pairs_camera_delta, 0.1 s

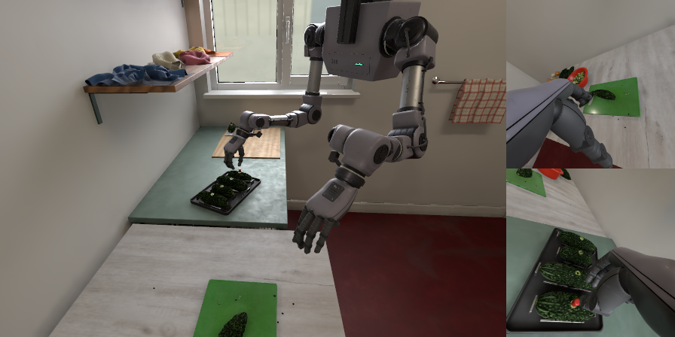R -82 -15 1247, 3 88 47, -77 32 -55, 25, tips 15 27 124, 22 67 125, 5 67 125, -11 40 66, -27 37 59. L 155 150 629, 3 88 47, 86 -26 44, 96, tips 15 12 123, 26 -105 124, 5 -106 125, -16 -106 122, -40 -102 103. Base. Camera 674, -3 -88 -47

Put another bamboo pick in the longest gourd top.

R: position x=+1 y=-22 z=+10 rotation rx=+0.1 ry=+2.0 rz=+1.1 grip=+2 thumb thumb_x=+0 thumb_y=-1 thumb_z=+0 index index_x=+0 index_y=+1 index_z=+0 middle middle_x=+0 middle_y=+1 middle_z=+0 ring ring_x=+0 ring_y=+0 ring_z=+0 little little_x=+0 little_y=+0 little_z=-1 | L: position x=+0 y=+0 z=+0 | base forward=+0 left=+0 turn_left=+0.0
